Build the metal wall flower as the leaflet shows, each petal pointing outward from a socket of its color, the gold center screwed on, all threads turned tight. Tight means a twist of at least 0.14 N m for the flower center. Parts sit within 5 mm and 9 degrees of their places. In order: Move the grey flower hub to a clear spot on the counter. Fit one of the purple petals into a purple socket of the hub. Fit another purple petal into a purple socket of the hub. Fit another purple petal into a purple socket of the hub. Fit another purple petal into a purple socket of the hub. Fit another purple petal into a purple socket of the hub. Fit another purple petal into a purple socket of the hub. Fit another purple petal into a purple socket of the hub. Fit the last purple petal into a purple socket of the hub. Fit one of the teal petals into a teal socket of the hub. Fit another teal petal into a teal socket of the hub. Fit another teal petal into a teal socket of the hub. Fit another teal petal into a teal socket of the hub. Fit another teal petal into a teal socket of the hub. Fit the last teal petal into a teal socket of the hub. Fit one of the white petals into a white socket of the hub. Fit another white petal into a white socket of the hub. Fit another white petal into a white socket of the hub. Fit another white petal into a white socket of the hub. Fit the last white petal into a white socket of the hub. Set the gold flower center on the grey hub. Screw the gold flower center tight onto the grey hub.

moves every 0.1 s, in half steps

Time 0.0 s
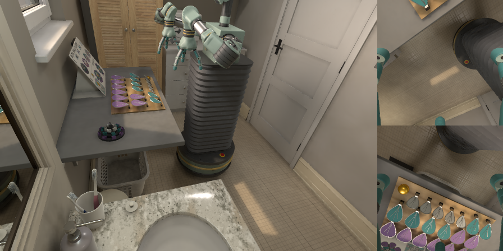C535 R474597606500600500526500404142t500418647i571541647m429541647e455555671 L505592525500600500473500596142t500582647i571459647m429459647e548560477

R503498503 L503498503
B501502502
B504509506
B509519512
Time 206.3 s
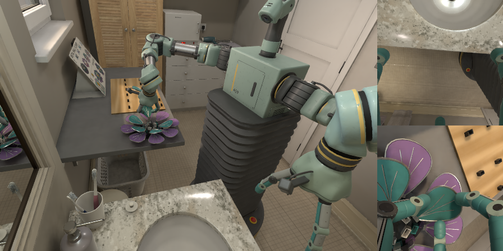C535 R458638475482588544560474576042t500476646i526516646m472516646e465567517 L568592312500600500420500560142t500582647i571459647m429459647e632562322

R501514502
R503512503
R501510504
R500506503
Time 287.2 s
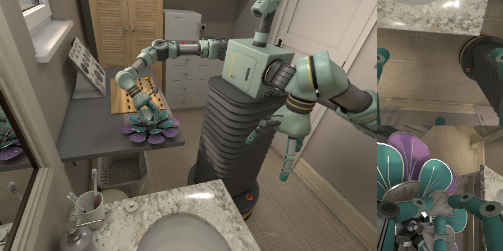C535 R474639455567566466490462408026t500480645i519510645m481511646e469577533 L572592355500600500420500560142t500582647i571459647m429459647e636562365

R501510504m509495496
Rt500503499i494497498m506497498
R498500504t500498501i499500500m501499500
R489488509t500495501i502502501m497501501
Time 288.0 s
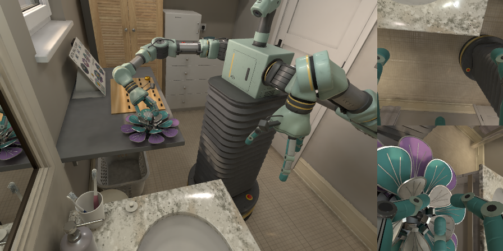C535 R469633460567566466490462408034t500475646i521513647m478512647e469575535 L572592355500600500420500560142t500582647i571459647m429459647e636562365

R471438604492488509500t500496500i504502500m496502500
R469456635486480520500t500490500i509505500m492505500
R469474657480468528500e504458624
R468488668475458538500e511462628
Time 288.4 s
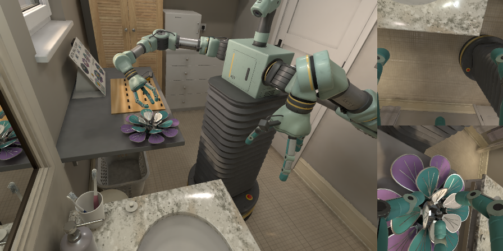C535 R464627480563571468505455411051t500466647i529517647m471517647e468568550 L572592356500600500420500560142t500582647i571459647m429459647e636562365

R468492671471450543500e519464629
R469496672473446545500e525468624
R469494672474442546500m499500500
R468496673475440545500
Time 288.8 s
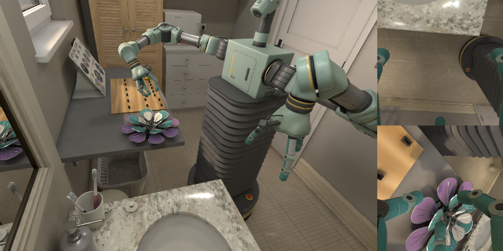C535 R458627506553581473541448425054t500465646i530518647m470517647e472562571 L572592356500600500420500560142t500582647i571459647m429459647e636562365

R468496673477438544500
R466496672480436544500
R466496672483436541500
R468496671484434540500
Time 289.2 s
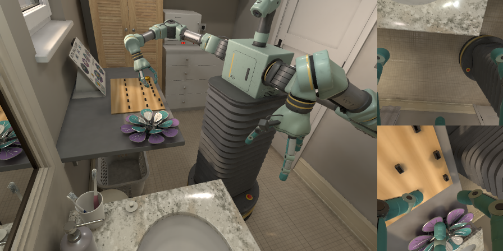C535 R453627533540589479574455450054t500465646i530518647m470517647e480560590 L572592356500600500420500560142t500582647i571459647m429459647e636562365

R468498671487432540500
R468498671489430539500
R468498671493430538500e555522579
R468496671495430536500e557528575
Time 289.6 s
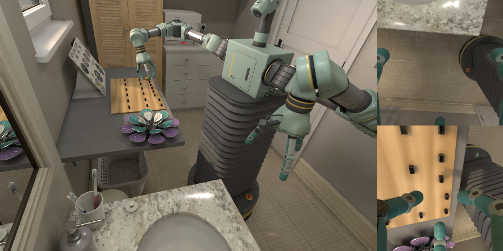C535 R447627560527595486594470484054t500465646i530518647m470517647e489561604 L572592356500600500420500560142t500582647i571459647m429459647e635562365

R468496671496430535500
R466496672500428534500
R468498673502428533500
R468500671505428530500
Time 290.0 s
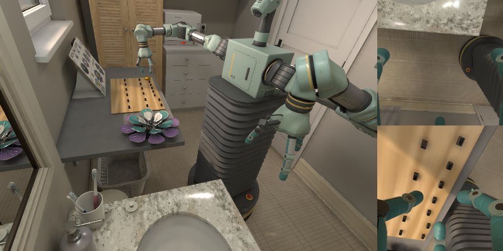C535 R441627587513599493597488521054t500465646i530518647m470517647e498565615 L572592356500600500420500560142t500582647i571459647m429459647e635562365

R469506669506430529500
R472528657508440525500
R474552639509452519500
R481574609508468512500
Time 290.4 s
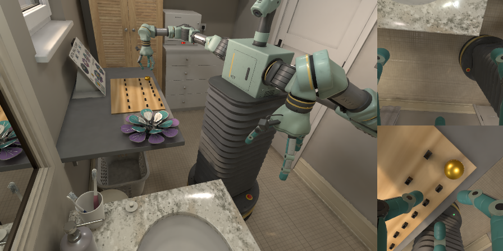C535 R436632611503600498587499549054t500465646i530518647m470517647e504570620 L572592356500600500420500560142t500582647i571459647m429459647e635562365

R486584581505480506500
R492582552
R495570531
R499546514
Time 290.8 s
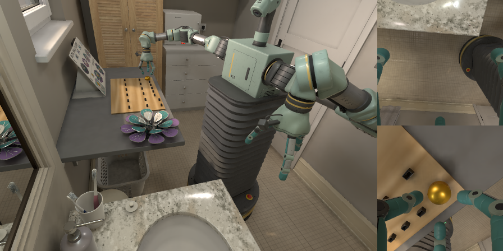C535 R435645619501600500584499555054t500465646i530518647m470517647e503571619 L572592356500600500420500560142t500582647i571459647m429459647e635562365

R501522507500500503500
hold
R503500500
hold
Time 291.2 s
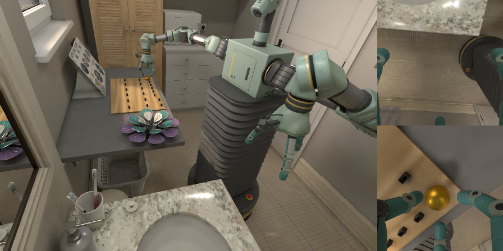C535 R434647620500600500584500555054t500465646i530518647m470517647e503572619 L572592356500600500420500560142t500582647i571459647m429459647e635562365

hold
R502512496
R502526493
R502534493
R503532495
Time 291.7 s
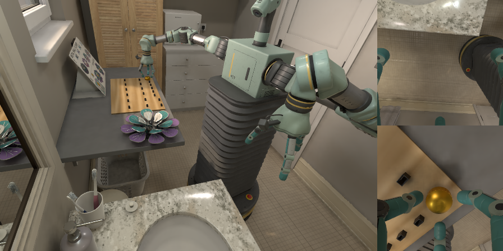C535 R434650619500600500584500555054t500465646i530518647m470517647e502572619 L572592356500600500420500560142t500582647i571459647m429459647e635562365

R502524496
R502516499
R502508499
hold
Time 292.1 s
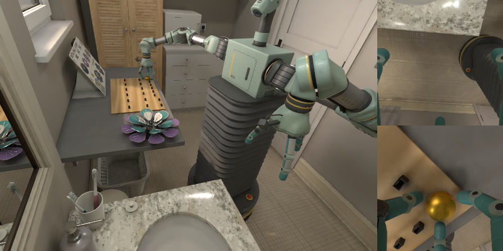C535 R434654619500600500584500555054t500465646i530518647m470517647e501573618 L572592356500600500420500560142t500582647i571459647m429459647e635562365

R503500500
Rt500504500i496498500m504498500
Rt500505500i495497500m505498500
Rm505498500
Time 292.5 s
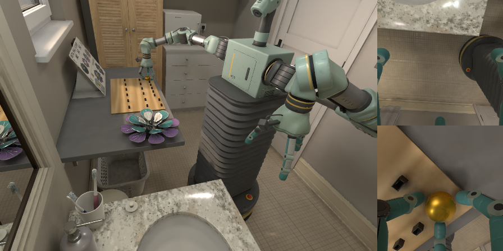C535 R434654619500600500584500555048t500468646i528516647m472516647e501573618 L572592356500600500420500560142t500582647i571459647m429459647e635562365

Rt500505500i495497500m505497500
Rt500505500i495497500m505497500
Rt500505500i495497500m505497500
Rt500501500i499499499m501499499
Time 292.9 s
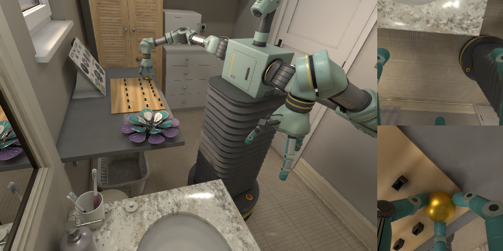C535 R434654619500600500584500555039t500473647i524514647m476514647e501573618 L572592356500600500420500560142t500582647i571459647m429459647e635562365

Rt500511496i485491493m515491493
Rt500521490i472484484m528484484
Rt500529484i464480475m536480475
hold
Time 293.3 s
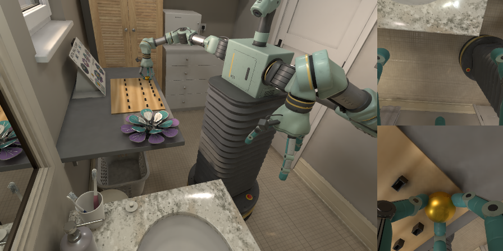C535 R434654619500600500584500555035t500475646i523513646m478513646e501573618 L572592356500600500420500560142t500582647i571459647m429459647e635562365

hold
Rt500527486m534480476
hold
R503494497
hold
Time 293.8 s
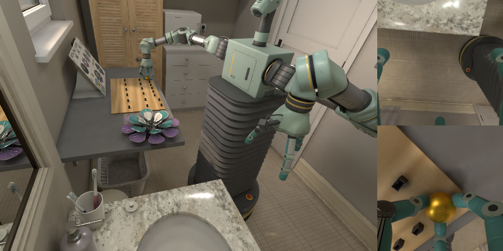C535 R434654619500600500584500555035t500476645i522513646m478513646e501573618 L572592356500600500420500560142t500582647i571459647m429459647e635562365

hold
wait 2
R503492500
R503488500
R503478500
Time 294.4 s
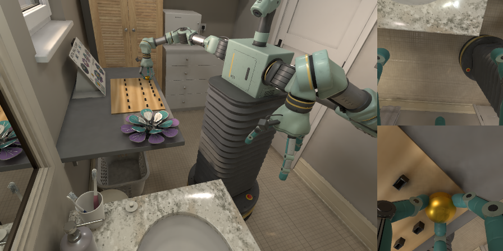C535 R434654619500600500584500555035t500476645i522513646m478513646e501573618 L572592356500600500420500560142t500582647i571459647m429459647e635562365

R504466499
R502442499
R503416497501496502500
R503388492501486502500
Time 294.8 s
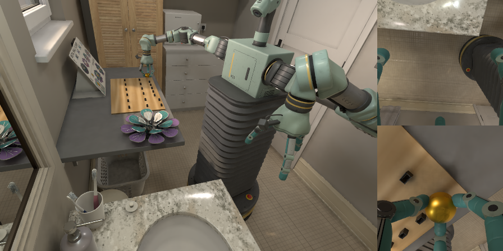C535 R434647618500600500583500555035t500476645i522513646m478513646e503572619 L572592356500600500420500560142t500582647i571459647m429459647e635562365

R509374479500472500500
R514386437500450500500
R525414391500430500500
R533448352500412500500
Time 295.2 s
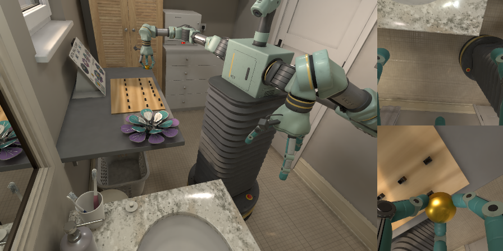C535 R436630611499600500570500572035t500476645i522513646m478513646e506571621 L572592356500600500420500560142t500582647i571459647m429459647e635562365

R538474333502402499500
R540488326502396499500
R541496322499394498500
R540496320499394498500
